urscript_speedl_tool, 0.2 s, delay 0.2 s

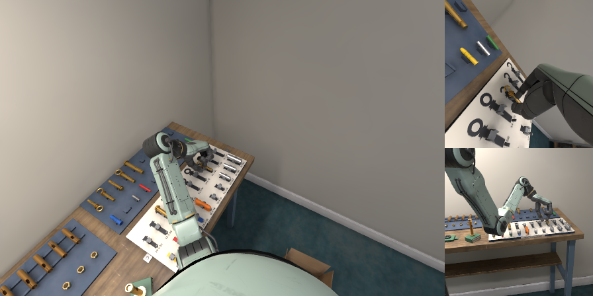R -81 699 511, 30 94 -14, 50 -3 86, 4, tips 19 39 148, 22 71 149, 8 53 90, -14 48 79. Base. Camera 752, 0 75 66, 100 0 0

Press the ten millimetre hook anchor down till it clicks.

speedl(in_tool([-0.012, 0.010, -0.122, -0.07, -0.03, -0.22]), a=5)
rq_move(230)
set_thumb([-0.001, -0.016, 0.000])
set_index([-0.006, 0.022, 0.003])
set_middle([0.000, 0.000, 0.000])
set_ring([0.000, 0.000, 0.000])
set_base([0.000, 0.000, 0.00])
